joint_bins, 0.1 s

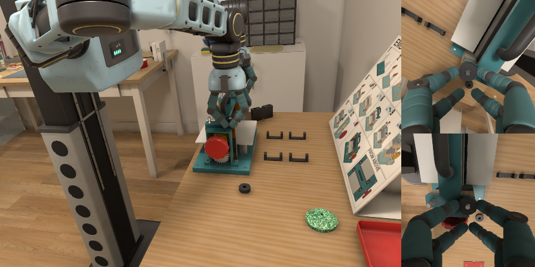R joints 110 35 -114 112 -80 73 -112, 421 -106 943, 0 0 -100, 100 5 0, 21, tips 19 -19 131, 19 18 131, -19 8 128, -19 -8 128. L joints 86 38 -89 113 -93 90 -77, 411 97 942, 0 -1 -100, -88 -48 0, 22, tips 18 19 131, 19 -20 131, -19 -13 129, -19 12 129. Torso joints 693. Base. Camera 546 -757 1257, -26 85 -46, 96 24 -10

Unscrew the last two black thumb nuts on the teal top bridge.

125 126 130 124 127 130 87 16 128 128 128 128 129 129 128 128 128 128 127 128 127 126 129 128 127 129 170 17 128 128 128 128 127 128 128 127 128 128 129 128 128 128 128 128
